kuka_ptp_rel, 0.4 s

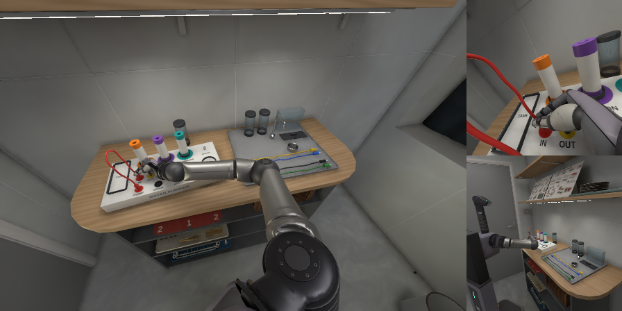R joints 67 46 102 95 -157 -30 140, 647 -41 937, 43 83 -35, 85 -50 -16, 0, tips 13 33 106, 14 47 106, 6 38 52, -8 37 46. Torso joints 735. Base. Head -43 45. Camera 109 -57 1411, 52 -48 -70, -68 -74 0

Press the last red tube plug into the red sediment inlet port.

PTP_REL {A1 0.39, A2 0.10, A3 -0.01, A4 0.33, A5 0.45, A6 -0.36, A7 -0.20}
GRIP(0.2)
SET_thumb({thumb_x 0.0, thumb_y -1.7, thumb_z 0.7})
SET_index({index_x 0.3, index_y 1.6, index_z 0.7})
SET_middle({middle_x 0.0, middle_y -0.2, middle_z 1.1})
